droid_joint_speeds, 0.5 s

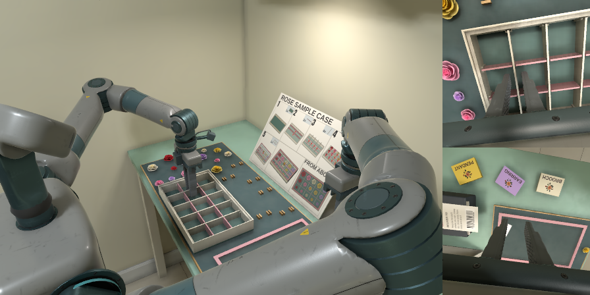R joints 131 35 -126 92 -58 81 -39, 627 -255 173, 0 0 -100, -99 13 0, 34. L joints 113 52 -110 123 -79 81 60, 501 260 38, 0 0 -100, -14 -99 0, 22. Torso joints 528. Base. Camera 76 -582 727, 48 73 -49, 82 -57 -5

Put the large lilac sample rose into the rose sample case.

[0.00, 0.00, 0.00, 0.00, 0.00, 0.00, 0.00, 0.74, 0.11, 0.04, 0.04, -0.14, 0.13, 0.12, -0.26, 0.83, 0.001, 0.000, 0.000, 0.000]
